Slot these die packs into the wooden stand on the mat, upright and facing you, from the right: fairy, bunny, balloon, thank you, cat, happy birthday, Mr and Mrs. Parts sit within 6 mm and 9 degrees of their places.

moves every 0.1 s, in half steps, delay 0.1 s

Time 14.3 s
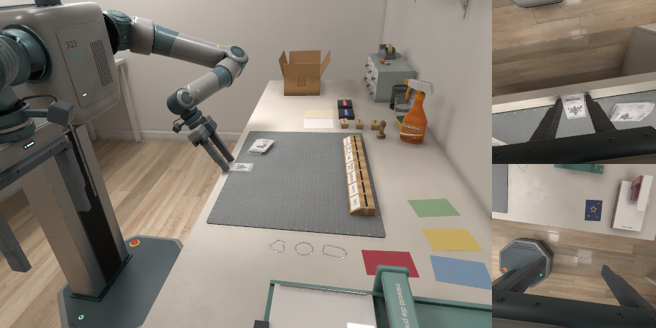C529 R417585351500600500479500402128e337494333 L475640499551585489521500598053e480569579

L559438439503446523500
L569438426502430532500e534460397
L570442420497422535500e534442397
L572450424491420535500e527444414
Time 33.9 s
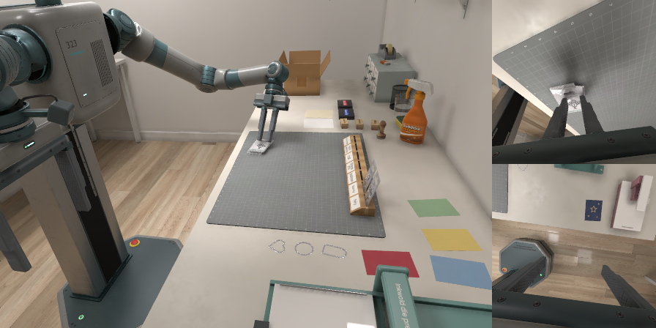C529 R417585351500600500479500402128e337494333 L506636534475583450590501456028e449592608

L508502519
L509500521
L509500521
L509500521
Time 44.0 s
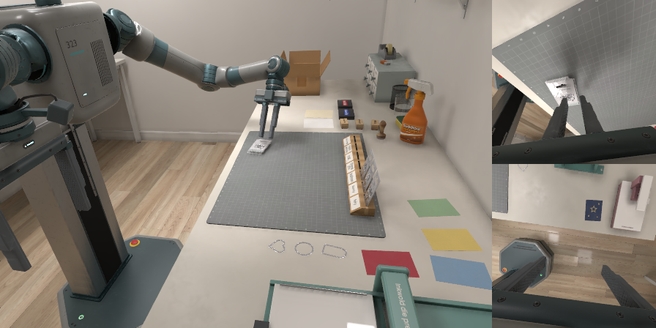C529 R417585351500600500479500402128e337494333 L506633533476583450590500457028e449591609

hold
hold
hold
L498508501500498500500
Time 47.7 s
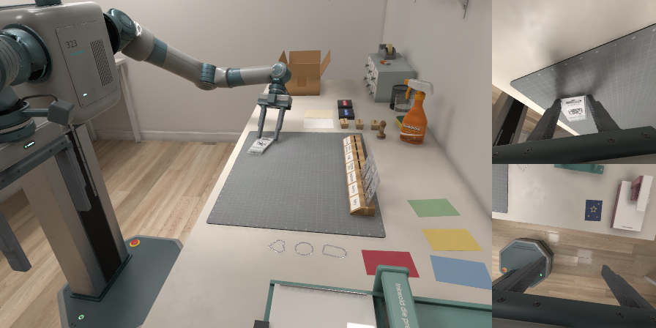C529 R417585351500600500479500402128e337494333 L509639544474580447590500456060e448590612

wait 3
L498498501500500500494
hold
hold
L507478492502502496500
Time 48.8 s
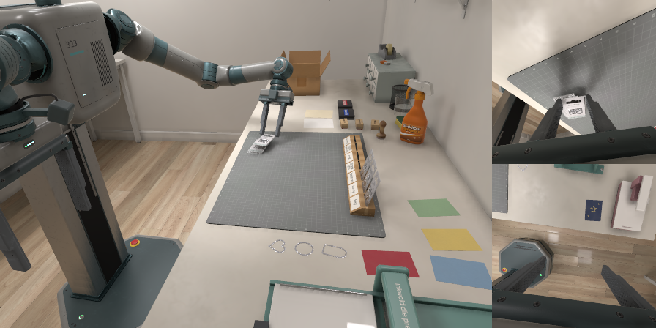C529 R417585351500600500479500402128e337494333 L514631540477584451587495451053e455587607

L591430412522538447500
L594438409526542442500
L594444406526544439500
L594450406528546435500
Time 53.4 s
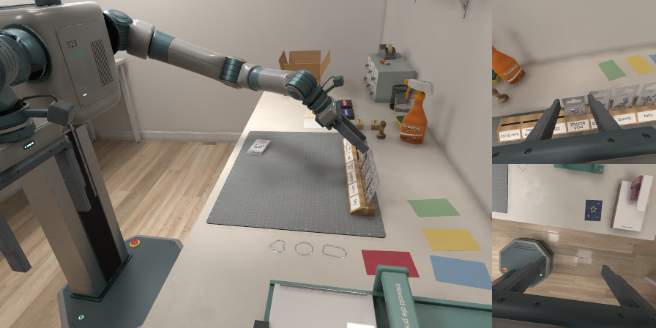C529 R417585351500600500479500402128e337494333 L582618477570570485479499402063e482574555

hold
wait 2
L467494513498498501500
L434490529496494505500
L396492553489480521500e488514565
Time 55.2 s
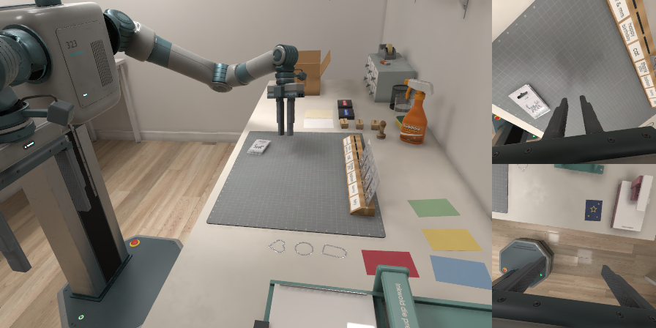C529 R417585351500600500479500402128e337494333 L520625520490592463580485442028e460591596

L405546584479466542500
L431546561487480525500
L457540539
L479526519
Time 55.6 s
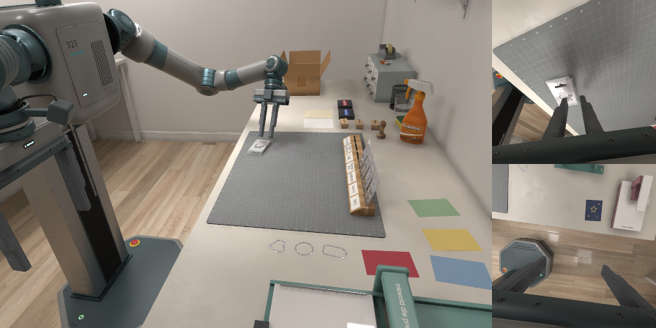C529 R417585351500600500479500402128e337494333 L506632533478584449591499459028e448595607

L491514507
hold
hold
hold
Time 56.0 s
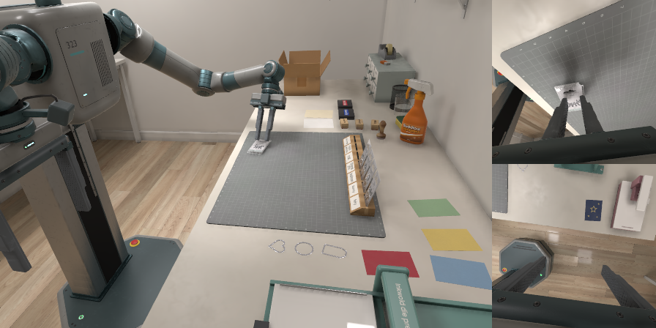C529 R417585351500600500479500402128e337494333 L504636535477583449591500460028e445596608

L497506500500498500500
L497512500500496500500
L499514506
L504508515
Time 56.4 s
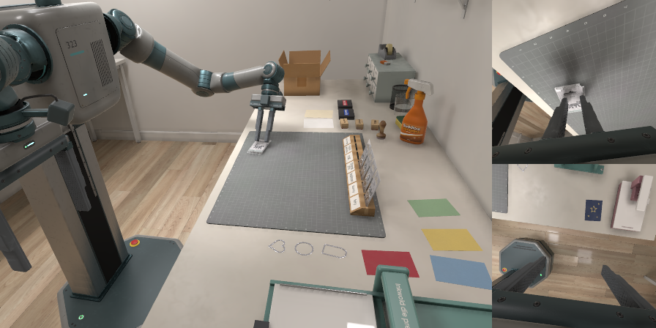C529 R417585351500600500479500402128e337494333 L504637535478583448592500461028e445597608

L506504521
L507500522
L507500522
L507500522
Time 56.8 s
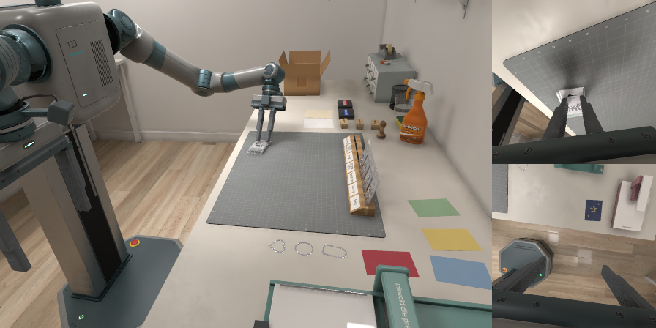C529 R417585351500600500479500402128e337494333 L505638538478583448592500461028e444596610

L507500522
L507498522
L505492516
L503486513500500500536
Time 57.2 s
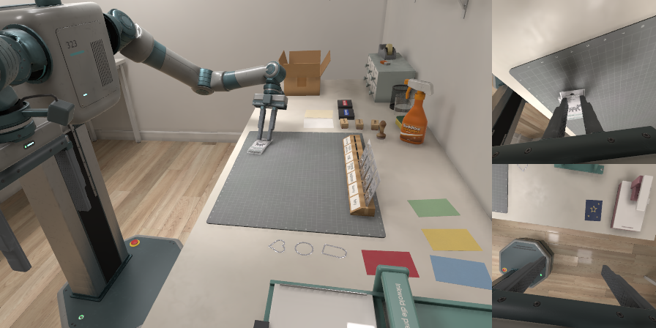C529 R417585351500600500479500402128e337494333 L506638542478583448592500461028e444595610

L503484510
L504488512
L503494510
hold
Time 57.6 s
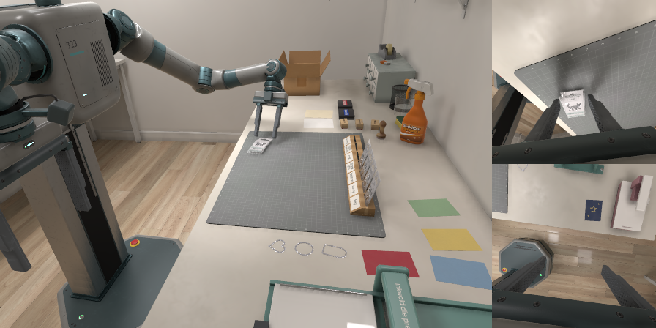C529 R417585351500600500479500402128e337494333 L507636543478583448592500461064e445594611

hold
hold
L499500506496502501500
L501502507492504503500
L501512507
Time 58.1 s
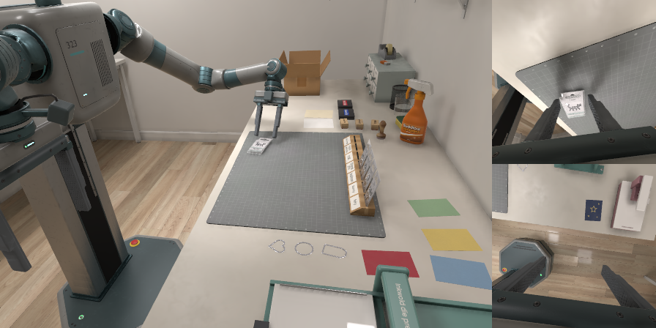C529 R417585351500600500479500402128e337494333 L508636544477582447592500461064e445594611

L500518503
L498516501
hold
hold
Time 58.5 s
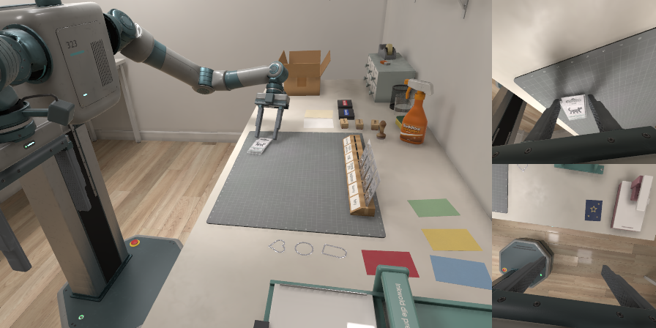C529 R417585351500600500479500402128e337494333 L508639545476581446591500459064e445594611

L498500501500500500496
hold
L498498501500500500489
L498498501
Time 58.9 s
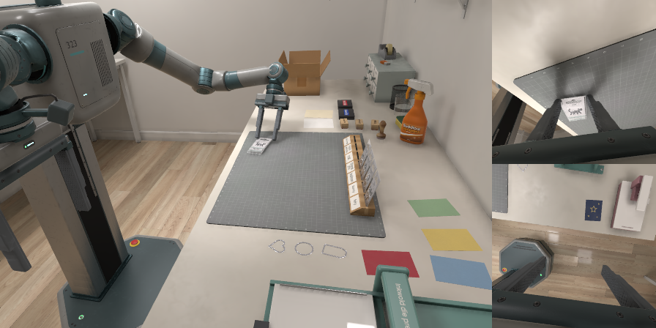C529 R417585351500600500479500402128e337494333 L508639545476581446591500459060e445594611

hold
hold
L498498501500500500494
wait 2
L511476494501504494500
L525450483504508489500
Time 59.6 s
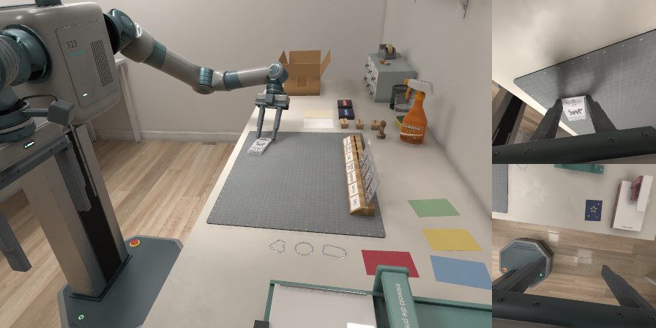C529 R417585351500600500479500402128e337494333 L508639545476581446591500459053e445594611

L557426463510520474500
L584418445519530460500
L604418432525540448500
L614424424529546439500
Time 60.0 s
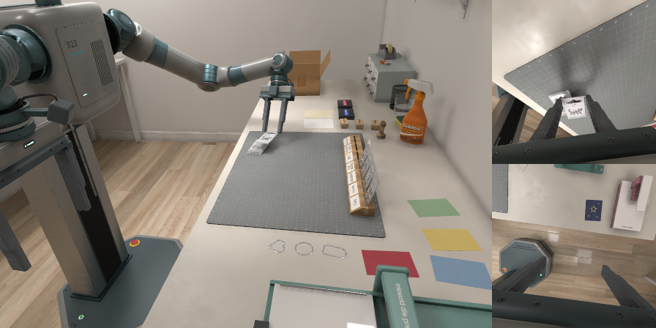C529 R417585351500600500479500402128e337494333 L516629540481586453586491450053e454590606

L615434423531548433500
L614442422532550430500
L613448420533552429500
L610454417534554426500
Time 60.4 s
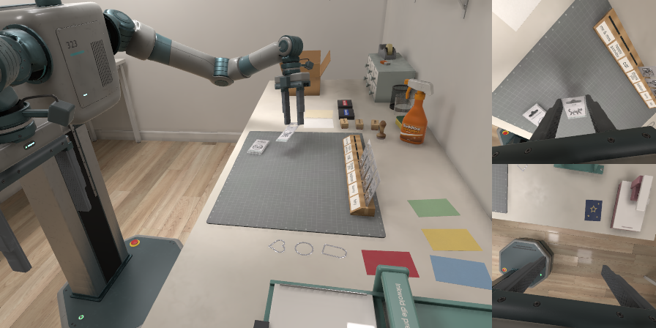C529 R417585351500600500479500402128e337494333 L539616524509596474557473422053e471580590

L610460417534554426500
L610468417534554426500
L616476418534554426500e523488452
L620486417533554429500
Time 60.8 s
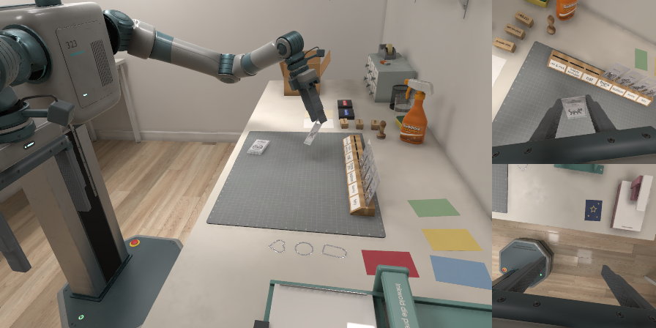C529 R417585351500600500479500402128e337494333 L556610511539591484521474406053e476576582

L622498425528546438500
L616508435520536451500
L592514456511522469500
L564516475
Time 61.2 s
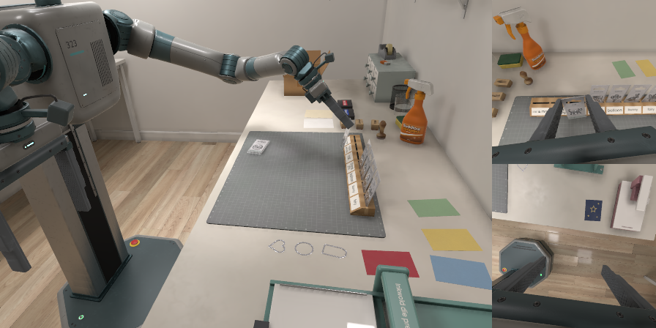C529 R417585351500600500479500402128e337494333 L580609496567572483484492402053e480575570

L534512491
hold
hold
hold
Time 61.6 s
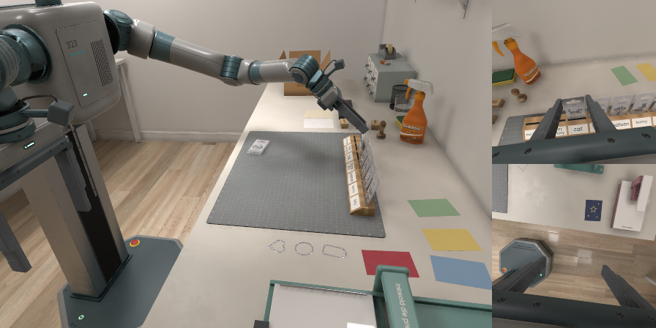C529 R417585351500600500479500402128e337494333 L586611494570569482481494402053e481575567

hold
hold
L497504502
L497508502
L497510502
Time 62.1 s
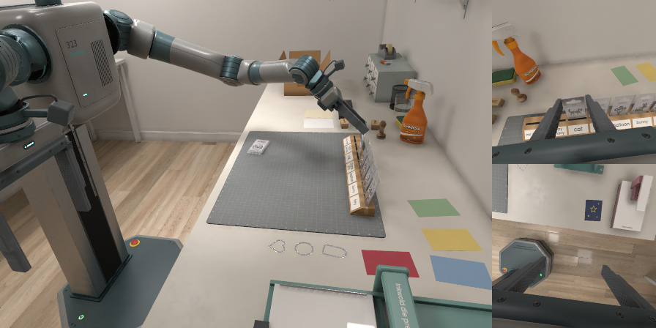C529 R417585351500600500479500402128e337494333 L586612494570569482481494402053e480576567

L496512505
L496512505
L497512502503502500500
L496510498504502499500
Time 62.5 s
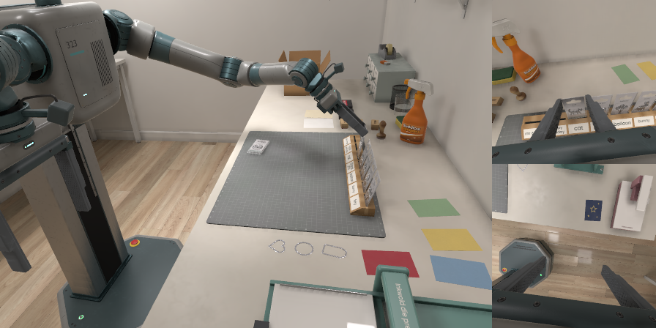C529 R417585351500600500479500402128e337494333 L586614494570569482481494402053e480577567

L495510496507502499500
L495510496506500498500
L495510496506500498500
L496510498504500499500
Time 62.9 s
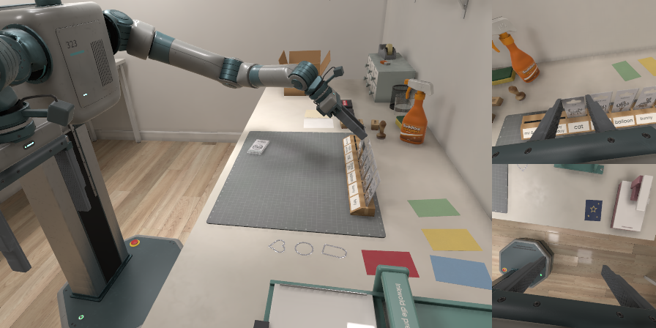C529 R417585351500600500479500402128e337494333 L585616493570569484480498402053e480578566

hold
L497502502
L497500502
hold
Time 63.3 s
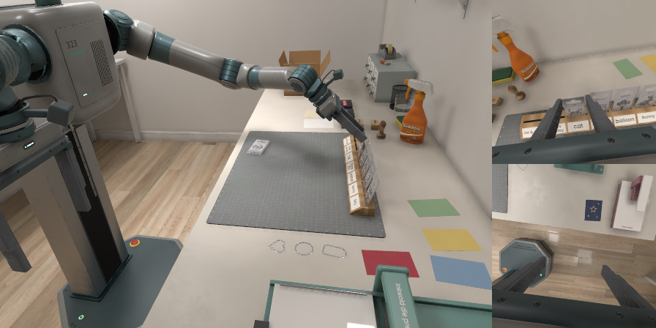C529 R417585351500600500479500402128e337494333 L585617493570570485480499402053e480578565

hold
L498498501502500499510
L498498501502500499506
hold
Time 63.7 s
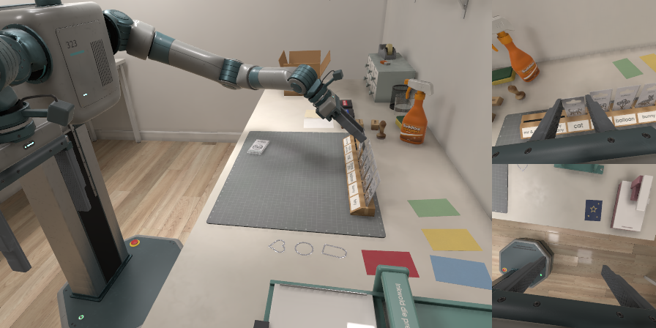C529 R417585351500600500479500402128e337494333 L585618493570569486480500402059e480578565

hold
hold
hold
L469494512498500501500e497500525
L434490523495496506500
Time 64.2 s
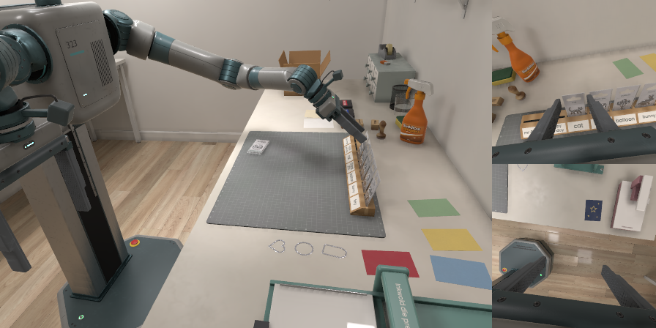C529 R417585351500600500479500402128e337494333 L585618493571569486480500402059e480578565

L396492543487480523500
L372494557478464543469
L362502564470452559500
L366508566466446567500e484508535
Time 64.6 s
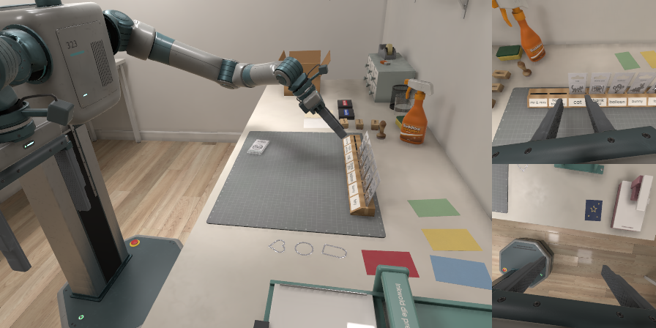C529 R417585351500600500479500402128e337494333 L564617501558581488499486401028e476581576

L375514564466442570500e485508532
L381514562464442571500
L382518564462440572500
L384520562462440572500
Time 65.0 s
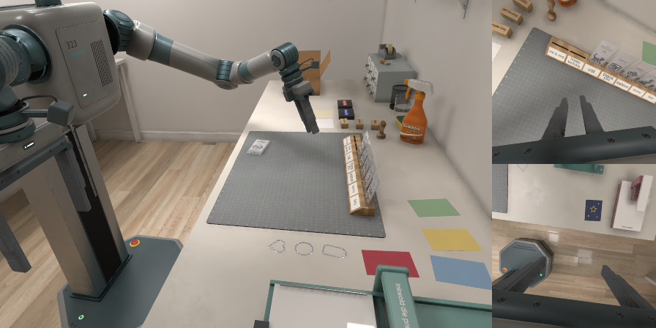C529 R417585351500600500479500402128e337494333 L543619512526595483541473413028e472583583

L385524567464442574500e460520559
L385526567464444571500e451516574
L383530571466444570500e435524583
L380534570468446566500
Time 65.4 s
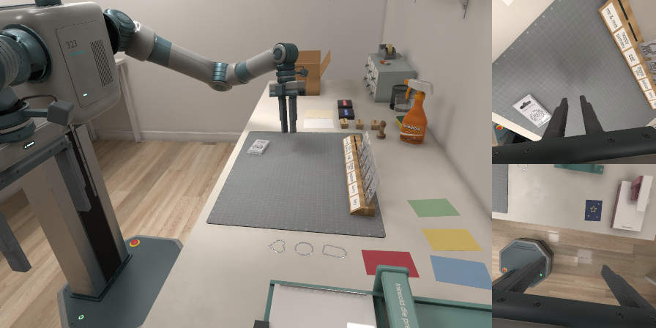C529 R417585351500600500479500402128e337494333 L523624523494594465577482439028e463588595

L385542567472454555500
L397548563478464543500
L424548546485480527500
L454540528
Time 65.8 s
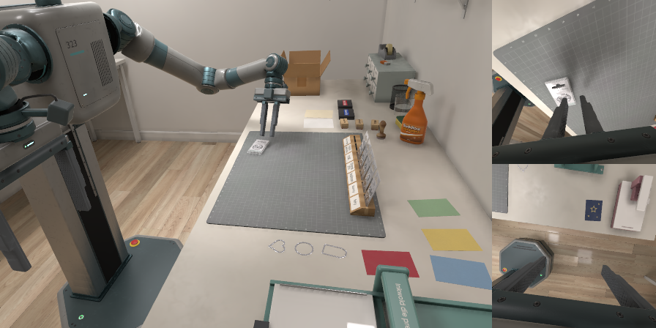C529 R417585351500600500479500402128e337494333 L505632534479584449592498460028e447595608

L477526513
hold
hold
hold
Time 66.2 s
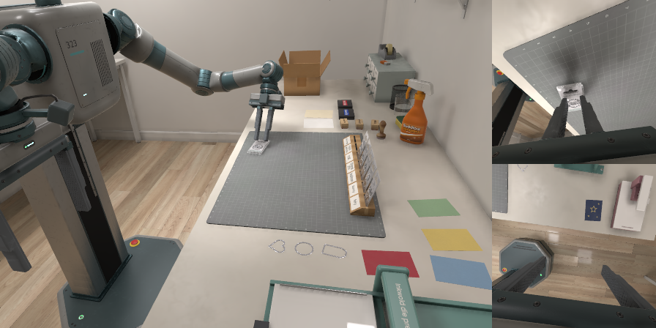C529 R417585351500600500479500402128e337494333 L503636535478583448592500461028e444596610

hold
L497506500500496500500
L497512500500494500500
L499514506500494500500
L504508515
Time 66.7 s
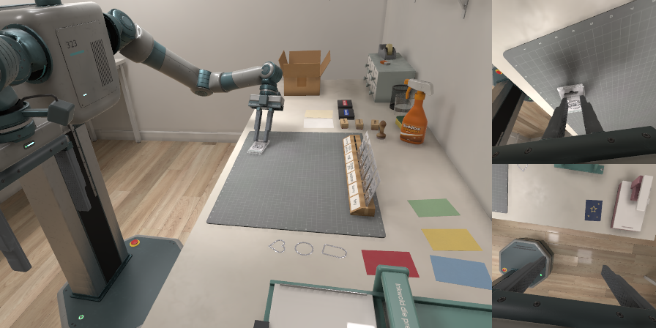C529 R417585351500600500479500402128e337494333 L503637535479583448593500463028e443596610

L506502521
L507500522
L507500522
L507500522
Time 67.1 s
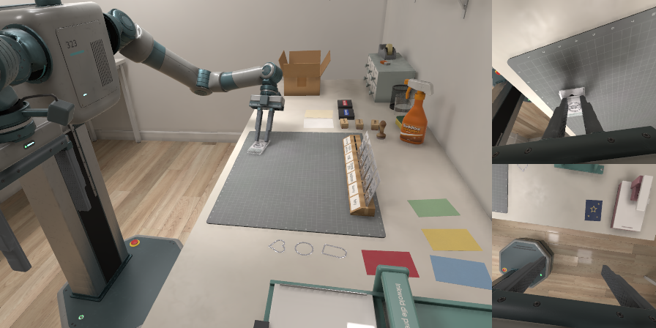C529 R417585351500600500479500402128e337494333 L504638539480583448593500464028e442596612

L507500522
L506500521
L505492516
L504486512500500500536
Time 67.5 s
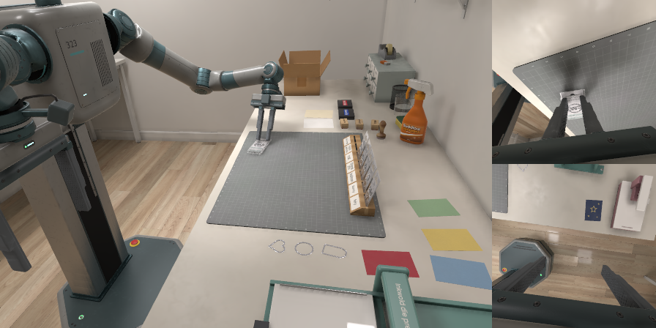C529 R417585351500600500479500402128e337494333 L505638542480583448593500464028e442595613

L504484512
L503490513
L501494512
hold
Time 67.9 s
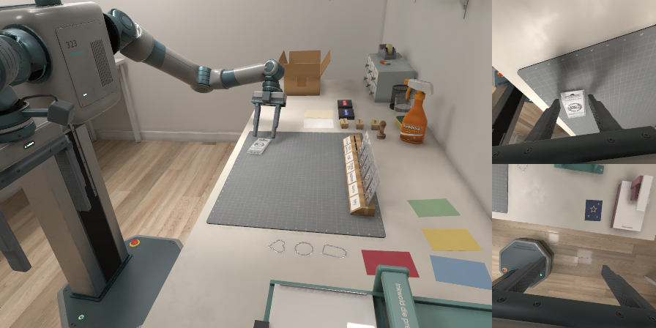C529 R417585351500600500479500402128e337494333 L506636544480583448593500464064e443594613

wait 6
L499498498
hold
hold
hold
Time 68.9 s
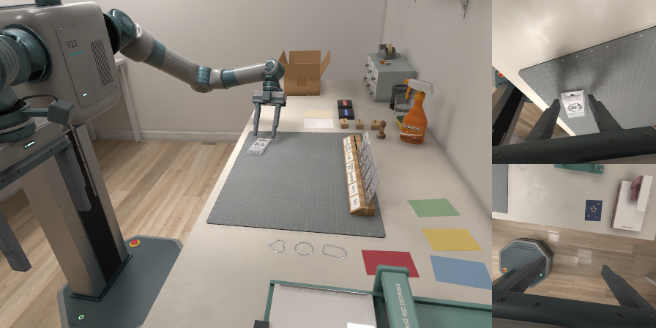C529 R417585351500600500479500402128e337494333 L506636544479583448593500464064e443593613

L498500504496500501500
L499502506492502503500
L499512506492502503500
L500520503
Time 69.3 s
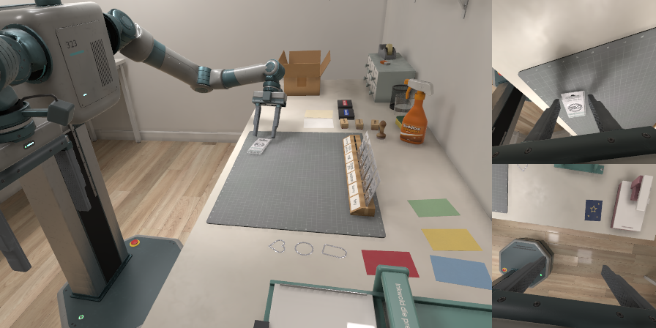C529 R417585351500600500479500402128e337494333 L506637545478581445593500463064e443594613

L500518503
hold
hold
L498498501500500500496
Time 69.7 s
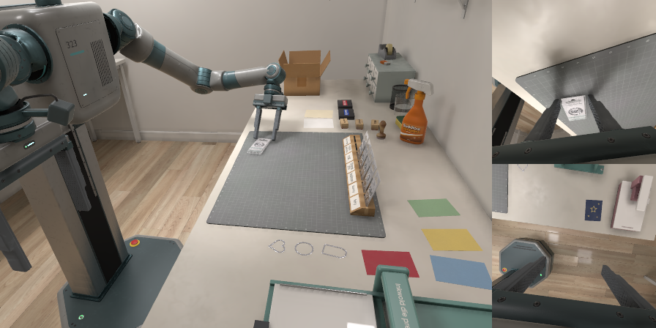C529 R417585351500600500479500402128e337494333 L506639545478580445593500463064e443595613

hold
L498498501500500500489
hold
hold
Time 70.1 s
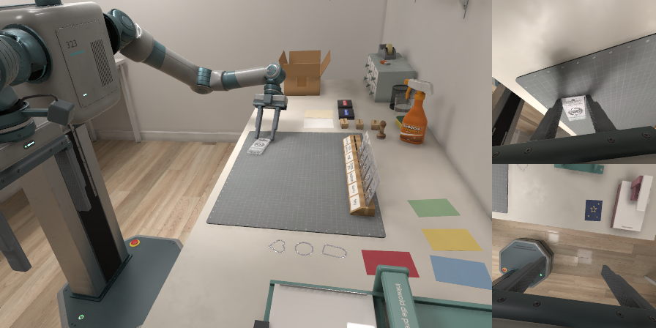C529 R417585351500600500479500402128e337494333 L506639545477580445593500463053e443595613

hold
L498498501500500500494
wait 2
L509476495502504496500
L527452489504508489500
L562426475512520473500
L593416463521532458500
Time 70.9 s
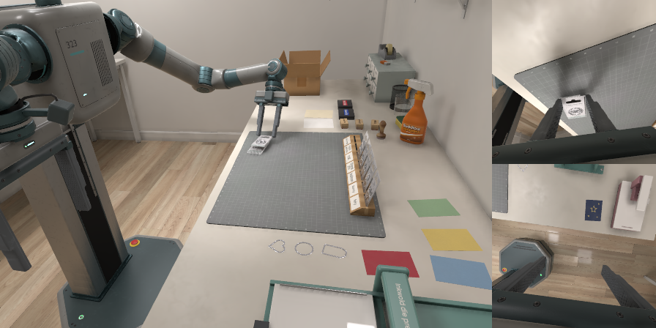C529 R417585351500600500479500402128e337494333 L509635544479582447591497460053e445593612

L614416454527542446500
L622422448531546438500
L622432448532550434500
L621440447534552430500
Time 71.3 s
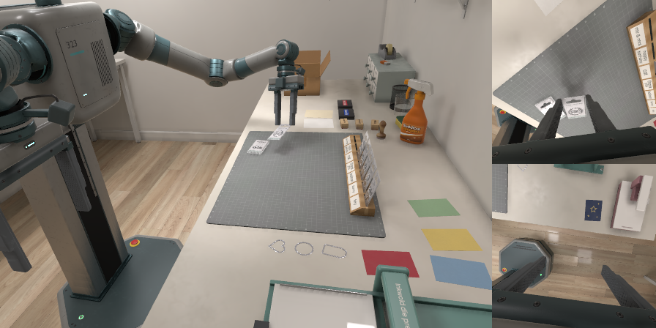C529 R417585351500600500479500402128e337494333 L532620535499594467571477433053e464582600

L619448445535554427500
L620454442535554427500
L617462442535554427500
L619468441535556427500
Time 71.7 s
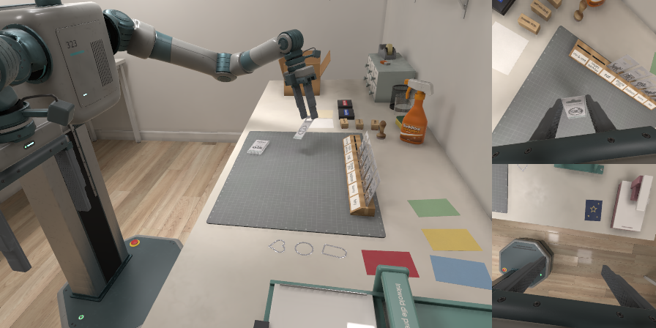C529 R417585351500600500479500402128e337494333 L550612526527594481538471412053e471577593

L621478441535556427500
L626484440533554429500e514500466
L627498445528546438500e515502461
L620506452522536450500
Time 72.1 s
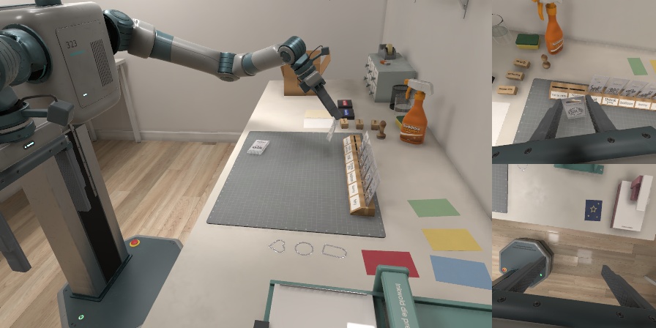C529 R417585351500600500479500402128e337494333 L572608515559580485496484401053e475576586

L595514469514522469500
L565516482
L534512494501504494500
hold
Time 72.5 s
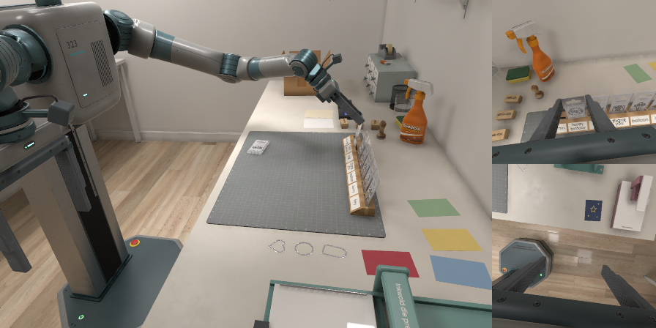C529 R417585351500600500479500402128e337494333 L588610509570570483481494402053e478575578

L502502503
hold
hold
L498500501
L496504501
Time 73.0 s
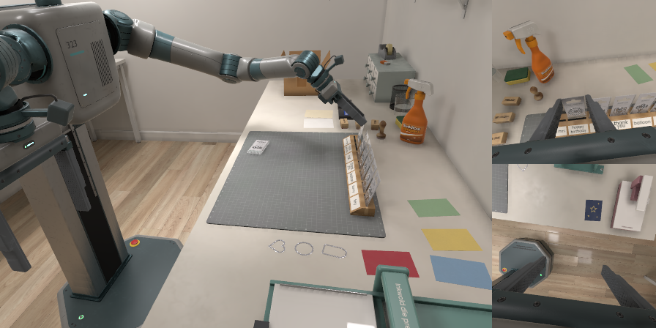C529 R417585351500600500479500402128e337494333 L589611509570569482481494402053e478575576

L496508501
L495510504
L496510505
L496510505
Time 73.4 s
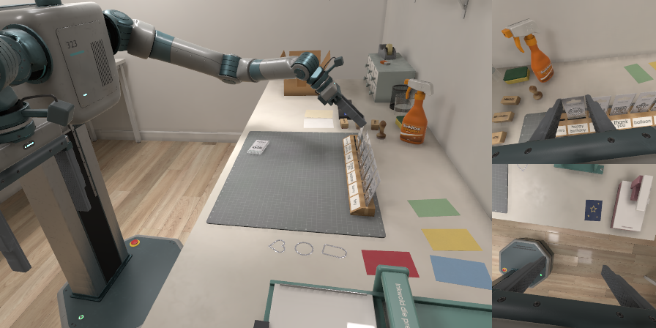C529 R417585351500600500479500402128e337494333 L589613509570569482481494402053e478576576

L497510502502500499500
L496510498504500499500
L495512496506500498500
L495512496506502498500
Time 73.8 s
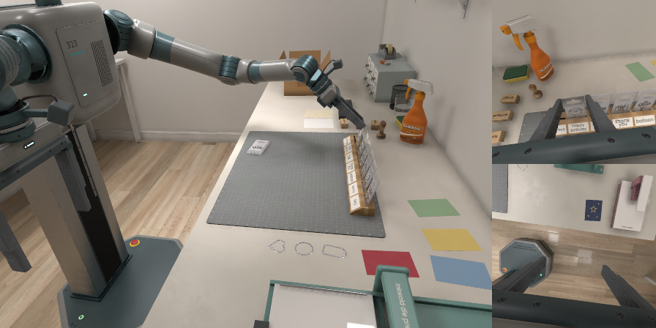C529 R417585351500600500479500402128e337494333 L589615509570569483481495402053e478577576

L495512496506502498500
L495510496
L494508499504500499500
hold
